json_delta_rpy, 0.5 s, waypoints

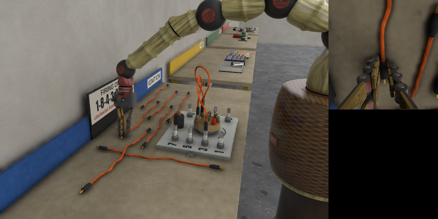R 776 -235 24, 5 14 -99, -94 33 0, 13. Base. Camera 626 872 572, -2 -93 -37, -100 2 1

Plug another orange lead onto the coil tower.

{"arm": {"position": {"x": -16.5, "y": -10.6, "z": 101.2}, "rotation": {"roll": -4.3, "pitch": 1.1, "yaw": -0.4}, "grip": 0.00}, "base": {"forward": 0.3, "left": 0.0, "turn_left": 0.0}}
